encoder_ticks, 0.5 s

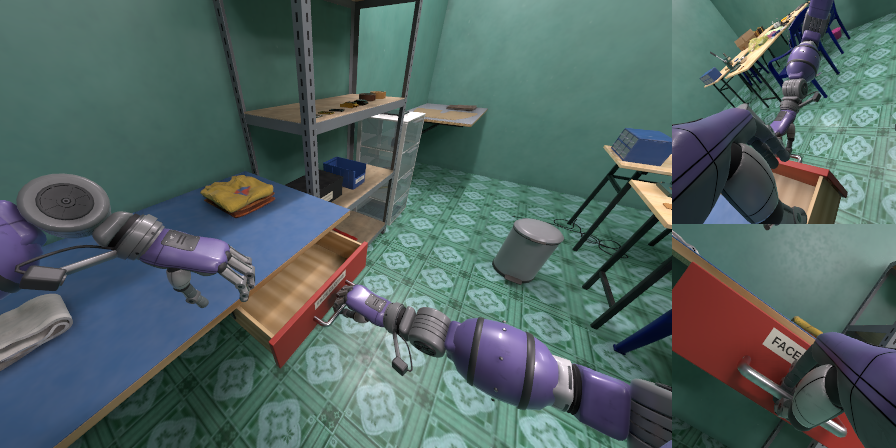R joints 43 51 -42 103 33 -1 12, 524 -138 683, 48 37 -79, 64 48 61, 0, tips 15 46 122, 20 55 125, 4 53 124, -13 58 121. L joints 117 50 -81 100 119 -65 -53, 488 88 877, -1 -11 -99, 11 99 -11, 54, tips 15 -12 124, 22 -81 125, 4 -81 125, -13 -82 122. Torso joints 304. Base. Head -17 36. Camera 203 -26 1201, 78 -24 -58, -30 -95 0
2541,2627,1571,3224,2420,2031,2181,0,15,46,122,20,55,125,4,53,124,-13,58,121,3374,2612,1123,3189,3397,1311,1451,54,15,-12,124,22,-81,125,4,-81,125,-13,-82,122,304,0,0,2048,1852,2453

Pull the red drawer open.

2481,2657,1615,3260,2418,2047,2182,0,20,76,104,20,31,112,4,44,120,-12,51,118,3375,2614,1123,3193,3395,1312,1453,54,15,-12,124,21,-81,125,4,-81,125,-13,-82,122,304,0,0,2048,1852,2453
